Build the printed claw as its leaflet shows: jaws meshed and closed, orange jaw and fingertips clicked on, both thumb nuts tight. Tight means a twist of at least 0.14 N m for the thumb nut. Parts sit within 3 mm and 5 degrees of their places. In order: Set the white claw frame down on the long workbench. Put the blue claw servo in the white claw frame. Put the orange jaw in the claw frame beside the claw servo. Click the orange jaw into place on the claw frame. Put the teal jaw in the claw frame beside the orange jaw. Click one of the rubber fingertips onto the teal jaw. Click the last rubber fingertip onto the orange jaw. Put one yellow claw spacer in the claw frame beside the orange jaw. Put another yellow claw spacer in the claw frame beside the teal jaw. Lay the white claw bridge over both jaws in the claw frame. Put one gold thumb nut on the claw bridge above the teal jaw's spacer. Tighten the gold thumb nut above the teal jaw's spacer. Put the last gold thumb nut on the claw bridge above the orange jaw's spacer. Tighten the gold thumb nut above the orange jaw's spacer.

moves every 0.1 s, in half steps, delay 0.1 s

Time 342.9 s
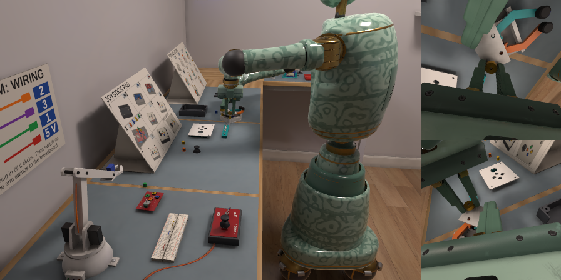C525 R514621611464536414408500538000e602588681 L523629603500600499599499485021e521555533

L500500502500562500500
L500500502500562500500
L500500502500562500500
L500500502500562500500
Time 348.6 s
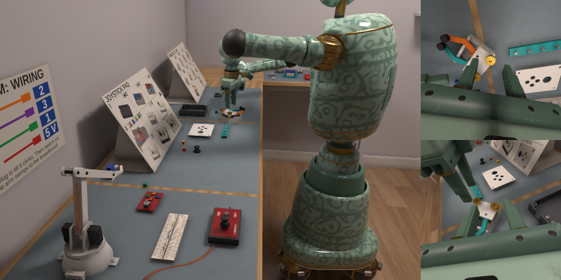C525 R520610622464537414408500538045e607583693 L524617602500600500447500415045e522539534

R543436544 L523438484
R536448537 L519448485
R524466525 L512466490
R511486508 L505486497
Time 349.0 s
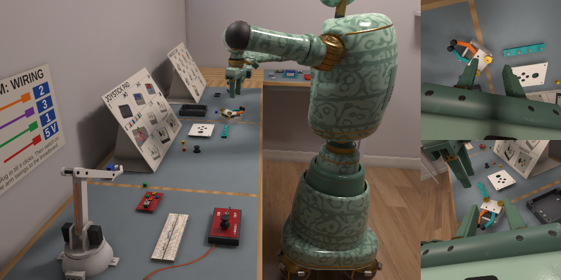C525 R529598631464537414408500539045e616577704 L528605599500600500447500415045e524532529

R502496500
hold
hold
hold
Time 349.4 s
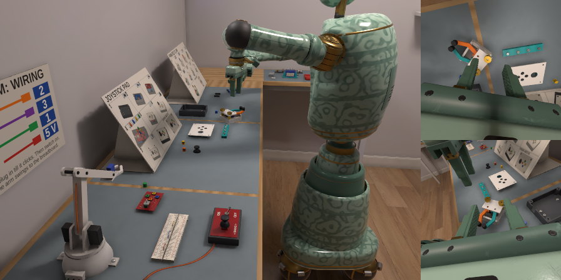C525 R529597632465537414408500538045e617576706 L528604599500600500447500415045e524531528

hold
L500500498
hold
R502498498 L502498498
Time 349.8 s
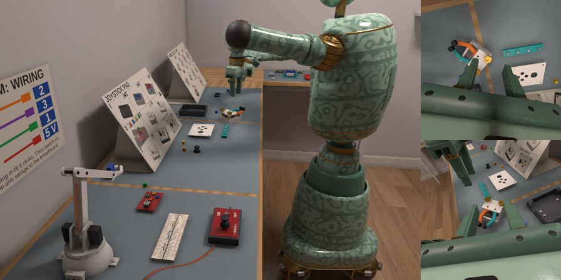C525 R529597632465537414407500538045e617576705 L528604598500600500447500415045e524531528

hold
hold
hold
hold
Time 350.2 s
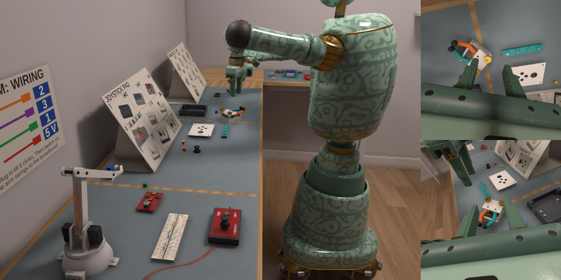C525 R529597632465537414407500538045e617576705 L528604598500600500447500415045e524531528

done
